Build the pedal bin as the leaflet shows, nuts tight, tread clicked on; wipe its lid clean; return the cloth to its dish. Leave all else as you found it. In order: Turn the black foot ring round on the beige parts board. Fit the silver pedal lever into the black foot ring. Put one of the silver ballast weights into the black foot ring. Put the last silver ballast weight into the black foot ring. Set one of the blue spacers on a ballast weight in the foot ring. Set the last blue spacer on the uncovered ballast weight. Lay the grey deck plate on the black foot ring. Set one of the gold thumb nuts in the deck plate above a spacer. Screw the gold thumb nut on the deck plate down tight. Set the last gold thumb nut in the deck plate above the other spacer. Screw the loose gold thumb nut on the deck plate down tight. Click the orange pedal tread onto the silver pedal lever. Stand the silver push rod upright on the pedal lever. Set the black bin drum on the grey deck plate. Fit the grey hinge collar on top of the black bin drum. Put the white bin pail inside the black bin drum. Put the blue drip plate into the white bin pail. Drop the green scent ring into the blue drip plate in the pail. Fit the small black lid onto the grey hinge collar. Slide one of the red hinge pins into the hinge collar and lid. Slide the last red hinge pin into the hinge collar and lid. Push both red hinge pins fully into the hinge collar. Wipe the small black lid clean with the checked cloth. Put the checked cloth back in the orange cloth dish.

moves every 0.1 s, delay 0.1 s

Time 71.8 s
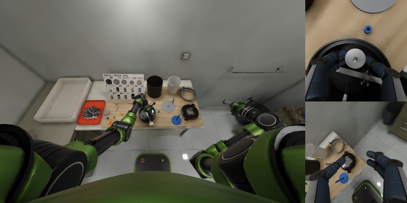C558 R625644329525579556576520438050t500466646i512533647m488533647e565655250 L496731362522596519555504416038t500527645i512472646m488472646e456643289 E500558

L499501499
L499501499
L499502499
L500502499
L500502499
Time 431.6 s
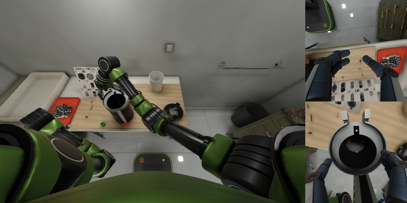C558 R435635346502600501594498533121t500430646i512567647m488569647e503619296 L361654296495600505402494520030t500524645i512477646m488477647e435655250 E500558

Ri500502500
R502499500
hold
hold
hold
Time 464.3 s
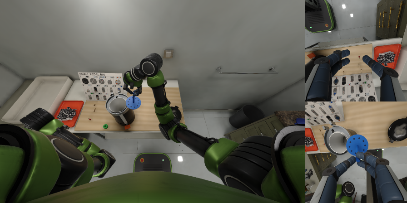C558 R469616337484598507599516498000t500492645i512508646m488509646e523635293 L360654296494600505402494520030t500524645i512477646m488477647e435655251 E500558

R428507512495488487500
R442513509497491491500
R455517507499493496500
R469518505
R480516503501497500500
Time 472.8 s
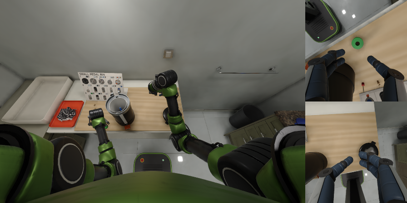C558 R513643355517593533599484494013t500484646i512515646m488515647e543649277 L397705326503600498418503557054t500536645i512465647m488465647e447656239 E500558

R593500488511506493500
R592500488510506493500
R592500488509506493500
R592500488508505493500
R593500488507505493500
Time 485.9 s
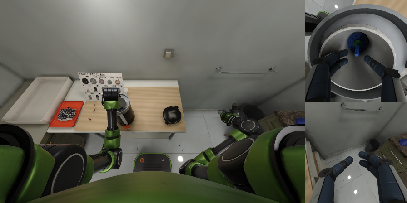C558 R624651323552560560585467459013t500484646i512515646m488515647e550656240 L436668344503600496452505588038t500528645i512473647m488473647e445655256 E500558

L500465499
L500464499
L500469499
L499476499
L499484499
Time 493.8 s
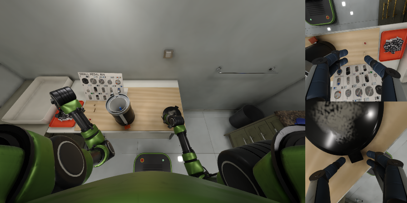C558 R532717328505600507565502424050t500466646i512533646m488533647e560654227 L375651324493600505402492520039t500528645i512472647m488473647e433653263 E500558

R501501499
hold
hold
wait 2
Rt500515500i500491501
Ri500487499
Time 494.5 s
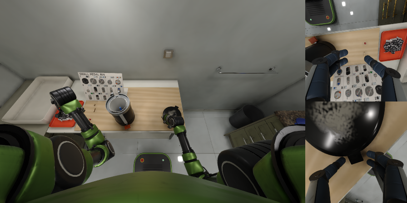C558 R532718328505600507565502424050t500466646i512533646m488533647e560654227 L375651324493600505402492520039t500528645i512472647m488473647e433653263 E500558

Ri500486498
Ri500486497
Rt500504499i500486496
Rt500507499i500485495
Rt500510498i500485495
Rt500513497i500485495
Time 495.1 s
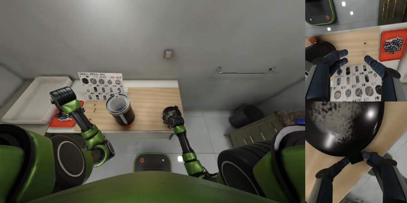C558 R532718328505600507565503424032t500478646i512521646m488533647e560654227 L375651324493600505402492520039t500528645i512472647m488473647e433653263 E500558

Rt500515495
Rt500517494
hold
hold
R501493501
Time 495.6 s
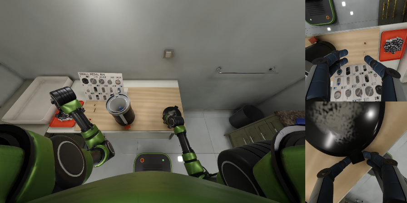C558 R532718328505600507565502424030t500481646i512523646m488533647e560654227 L375651324493600505402492520039t500528645i512472647m488473647e433653263 E500558

R502486502
R503476505
R505468507
R508458511
R511451515
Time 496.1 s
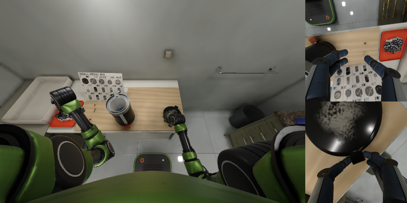C558 R533711330505600507565503424029t500482646i512524647m488533647e559654228 L375651324493600505402492520039t500528645i512472647m488473647e433653263 E500558

R515447520
R518446525
R521449529
R523452533
R526457536
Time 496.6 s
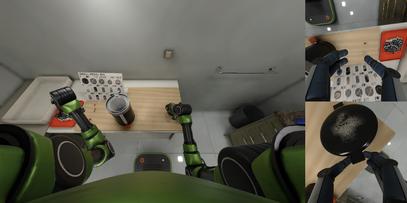C558 R539691339504600507565503424029t500482646i512524647m488533647e557655236 L375651324493600505402492520039t500528645i512472647m488473647e433653263 E500558

R527459538
R526460536
R523459532
R518460524
R513462518
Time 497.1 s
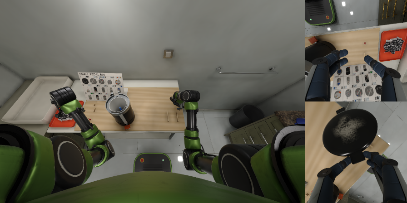C558 R548675353504600507565503424029t500482646i512524647m488533647e556655255 L375651324493600505402492520039t500528645i512472647m488473647e433653262 E500558

R509468512
R506475508
R504484504
hold
hold
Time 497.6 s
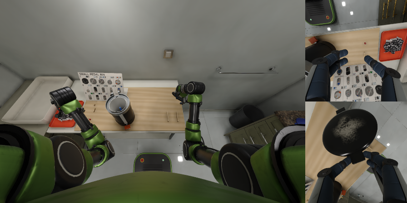C558 R551665358505600507565503424029t500482646i512524647m488533647e557653265 L375651324493600505402492520039t500528645i512472647m488473647e433653262 E500558

hold
hold
R501493499500499500500
R500484499500498500500
R500472499500496500500
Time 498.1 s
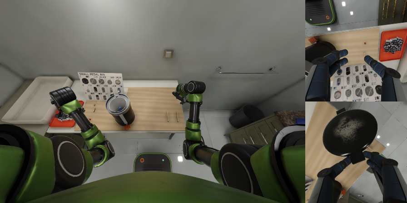C558 R552664358505600507565502424029t500482646i512524647m488533647e557653266 L375651324493600505402492520039t500528645i512472647m488473647e433653262 E500558

R500461499500494500500
R501447499500492500500
R501435499501491501500
R501424498506492503500
R501416497512493506500
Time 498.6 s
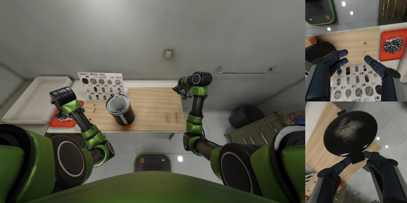C558 R552646358503600508572503430029t500482646i512524647m488533647e558650276 L375651324493600505402492520039t500528645i512472647m488473647e433653262 E500558

R501414495517494508500
R499417495519494510500
R493426495517493511500
R484437495513492510500
R471451496509490509500
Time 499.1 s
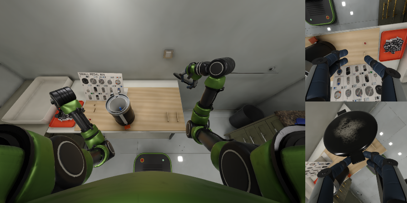C558 R550614358490595529576526440029t500482646i512524647m488533647e563643291 L375651323493600506402492520039t500528645i512472647m488473647e433653262 E500558

R458464496505489506500
R442477496502488504500
R430487495499487502500
R419493494497486500500
R414497494496486498500
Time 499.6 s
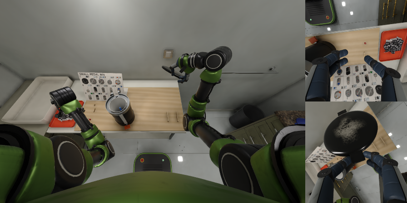C558 R530603357479593530582534453029t500482646i512524647m488533647e558637299 L375651323493600505402492520039t500528645i512472647m488473647e433653262 E500558

R410498494496486497500
R409499494496485496500
R409499493495485495500
R409499493495485494500
R409499493494484492500
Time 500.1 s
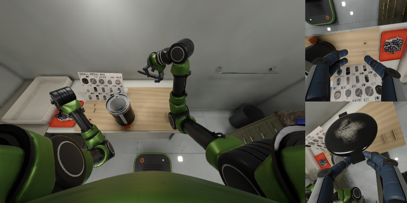C558 R495603355479596520591526468029t500482646i512524647m488533647e537632303 L375651323493600505402492520039t500528645i512472647m488473647e433653262 E500558

R408499494494484491500
R408498494493483489500
R410498494493483487500
R415498494493483487500
R422499494493484488500
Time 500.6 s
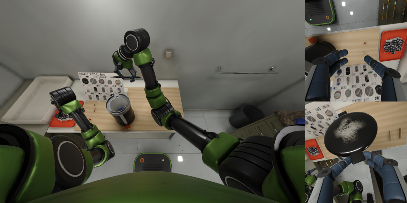C558 R460603353491599506599509488029t500482646i512524647m488533647e514620305 L376651323493600505402492520039t500528645i512472647m488473647e433653262 E500558

R434499495495487492500
R446499495497490496500
R461499497499493499500
R473499498
R485498498
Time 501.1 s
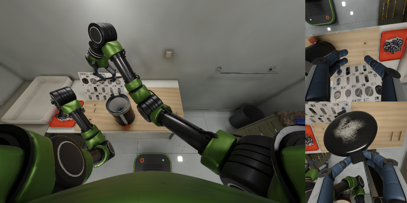C558 R436603351501600499600499503029t500482646i512524647m488533647e499604304 L376651323493600506402492520039t500528645i512472647m488473647e434653262 E500558

R493499498501499501500
hold
hold
hold
hold
hold
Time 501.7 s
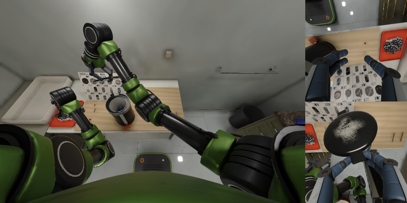C558 R433603351500600500600500504029t500482646i512524647m488533647e497602304 L376651323493600505402492520039t500528645i512472647m488473647e433653262 E500558

hold
R502498499
R503498500
hold
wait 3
R503501496
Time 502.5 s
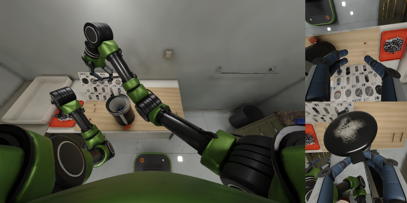C558 R433603351500600500600500504029t500482646i512524647m488533647e497602304 L376651323493600505402492520039t500528645i512472647m488473647e433653262 E500558

R504503493
R505506490501499499500
R505508488
R506510487501499498500
R506511486
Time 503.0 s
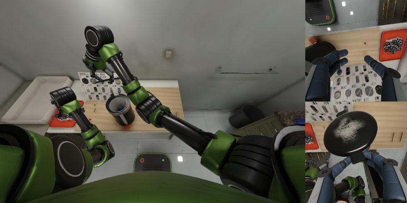C558 R434605349501600501600499505029t500482646i512524647m488533647e497605303 L376651323493600505402492520039t500528645i512472647m488473647e433653262 E500558

R506511486501500498500
R507511486
R507511486501499498500
R507511486500499498500
R507511486500499498500
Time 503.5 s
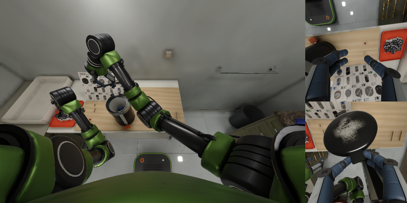C558 R437609344503600501600497506029t500482646i512524647m488533647e498610299 L376651323493600505402492520039t500528645i512472647m488473647e433653262 E500558

R507511486501500498500
R506510487501500498500
R506509488
R505507490
R505506491500499499500
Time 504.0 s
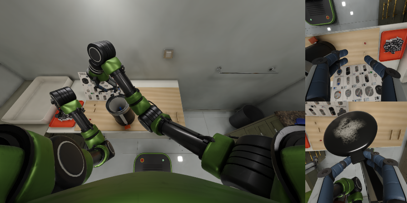C558 R439614339506600502600494506029t500482646i512524647m488533647e499615296 L376651323493600505402492520039t500528645i512472647m488473647e433653262 E500558

R504504493
R503503495
hold
R501500498501500500500
hold
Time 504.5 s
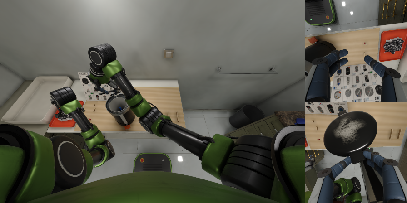C558 R439616338507600502600493507029t500482646i512524647m488533647e500617295 L376651323493600505402492520039t500528645i512472647m488473647e433653262 E500558

R501499498
hold
hold
hold
R502500499500500501500
R502503499500500502500
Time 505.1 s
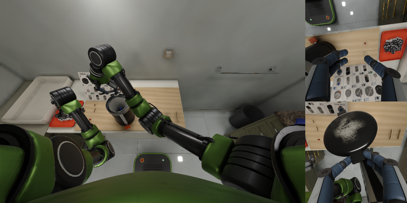C558 R439616337507600502600493507029t500482646i512524647m488533647e500617294 L376651323493600505402492520039t500528645i512472647m488473647e433653262 E500558

R502505499499501503500
R502506498
R502506498
R502507498500500501500
R501507499
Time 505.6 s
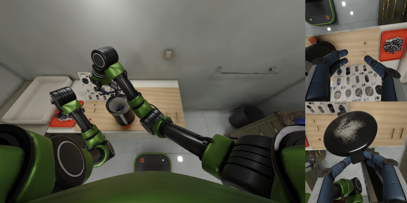C558 R439618337504600501600496506029t500482646i512524647m488533647e502619294 L376651323493600505402492520039t500528645i512472647m488473647e433653262 E500558

R501507499
R501507499
R501507499
R502507498
R502507498
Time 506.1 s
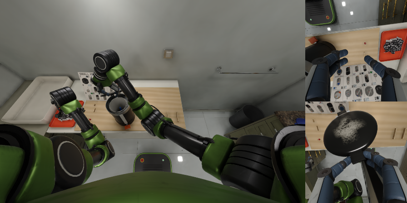C558 R439621338504600501600496506029t500482646i512524647m488533647e503621293 L376651323493600505402492520039t500528645i512472647m488473647e433653262 E500558

R501505498
R501503499
hold
hold
hold
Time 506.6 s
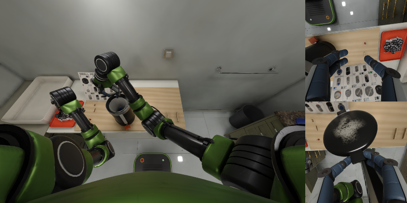C558 R439623338504600501600496506029t500482646i512524647m488533647e503622293 L376651323493600505402492520039t500528645i512472647m488473647e433653262 E500558

R502502495
R503506491
R504512486
R506518482
R507521481
R507522482
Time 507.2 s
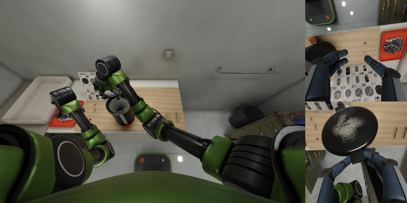C558 R440626334504600501600496506029t500482646i512524647m488533647e505625290 L376651323493600505402492520039t500528645i512472647m488473647e433653262 E500558

R506519485
R505516488
hold
R502505496
hold
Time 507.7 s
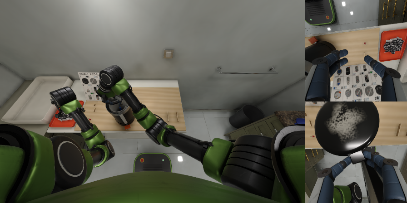C558 R442634329504600501600496506029t500482646i512524647m488533647e508631285 L376651324493600505402492520039t500528645i512472647m488473647e433653262 E500558

hold
hold
hold
R502506496
R503513493
R505521489500499501500
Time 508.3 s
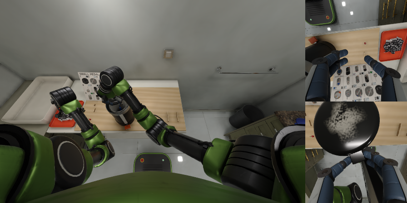C558 R442635329504600501600496506029t500482646i512524647m488533647e509632285 L376651324493600505402492520039t500528645i512472647m488473647e433653262 E500558

R506526487
R506526487
R505524489
R504522491
R503521492
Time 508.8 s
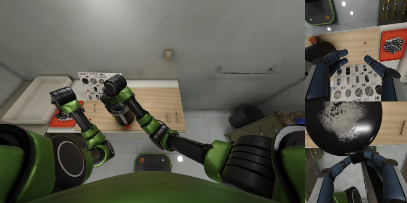C558 R443644325503600501600497507029t500482646i512524647m488533647e513637280 L376651324493600505402492520039t500528645i512472647m488473647e433653262 E500558

R503520492
R503519493
R503518493
R502516495
R502515496
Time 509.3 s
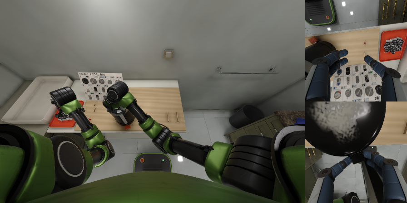C558 R444652323503600502600497507029t500482646i512524647m488533647e517641276 L376651324493600505402492520039t500528645i512472647m488473647e433653262 E500558

R502513497
R502509497
R501505498
hold
R501500499499500500500
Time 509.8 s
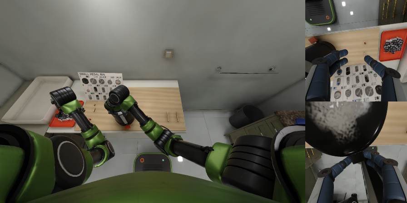C558 R444657322503600502600497507029t500482645i512524647m488533647e519642274 L376651324493600505402492520039t500528645i512472647m488473647e433653262 E500558

hold
hold
hold
R501499498500500500500t500499500i500490498
Rt500501500i500499500
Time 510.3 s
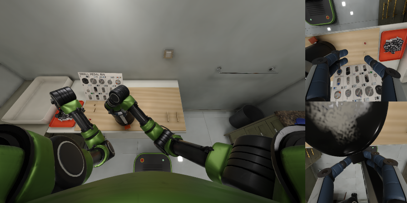C558 R444657322503600501600497507029t500482646i512524647m488533647e519642274 L376651324493600505402492520039t500528645i512472647m488473647e433653262 E500558

Rt500499500i500502500m500502500
Rt500499499i500504500m500503500
Rt500497500i500504500m500505500
Rt500488500i500507500m500508500
Rt500479500i500514500m500515500
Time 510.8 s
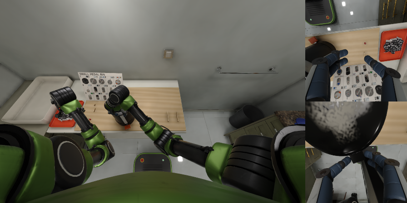C558 R444657322503600501600497507037t500478646i512528647m488536647e519642274 L376651324493600505402492520039t500528645i512472647m488473647e433653262 E500558

Rt500479500i500515500m500515500
Ri500511499m500509499
Rm500501499
Rm500496500
R502500499m500494500
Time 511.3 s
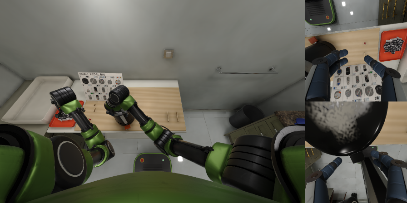C558 R444657322503600501600497507073t500456646i512543647m488549646e519642274 L376651324493600505402492520039t500528645i512472647m488473647e433653262 E500558

hold
hold
R501499499m500498500
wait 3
R501492499 L499505502t500496500i500504500m500504500
R501484499 L497512505499501500500i500505500m500505500
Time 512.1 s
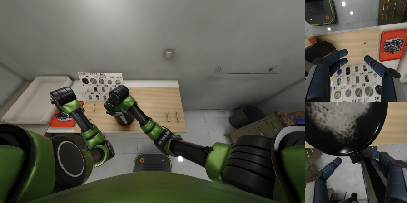C558 R444657322503600501600497507070t500456646i512543646m488543646e519642274 L376651324493600505402492520039t500528645i512472647m488473647e433653262 E500558

R502473500 L493523510499503499500t500495500i500505500m500505500
R503466502501500500500 L489532514499505499500t500499500i500501500m500501500
R509464509502501500500 L485544519499506499500t500496499i500504499m500503499
R516468518503501499500 L481554524498507498500t500499500i500501500m500501500
R525472530505502498500 L478563529498508498500t500496499i500504499m500504499
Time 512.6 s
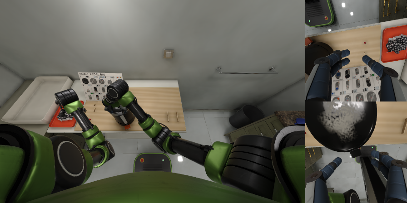C558 R446647324503600502600497506070t500456646i512543646m488543646e516640277 L372663329495600504403494525028t500523645i512478646m488478646e433653262 E500558

R535477538506503497500 L477569532498509498500t500500501i500501500m500501500
R546480540508503497500 L477569532498509498500t500498500i500502500m500502500
R558483537509504496500 L478566530499509498500t500501501i500499501m500499501
R570488526511505497500 L481557525499508499500
R580493514512506498500 L484547520500506499500i500499500
